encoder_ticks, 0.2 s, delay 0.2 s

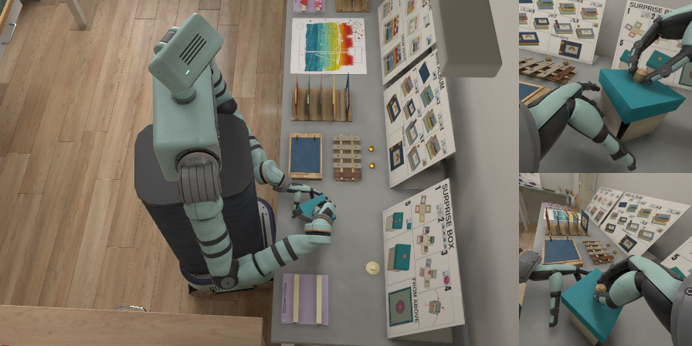R joints 2 34 -5 111 -134 86 148, 357 -202 102, -26 44 -86, 84 54 2, 12, tips 13 27 104, 19 52 105, 6 52 105. L joints 13 0 -63 84 -27 -51 141, 341 -167 24, 23 -79 -57, -95 -30 4, 78, tips 13 23 98, 20 -107 93, 5 -27 80. Torso joints 333. Base. Camera 182 -855 1603, 0 48 -88, 99 -11 -6
2067,2431,1991,3315,521,3026,3730,12,13,27,104,19,52,105,6,52,105,2192,2044,1326,3000,1745,1473,3650,78,13,23,98,20,-107,93,5,-27,80,333,0,0,2048

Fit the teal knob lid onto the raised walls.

2065,2428,1989,3308,522,3021,3723,0,14,35,101,19,48,104,5,49,103,2141,2148,1332,3204,1826,1390,3595,74,13,24,97,20,-104,96,5,-27,80,333,0,0,2048
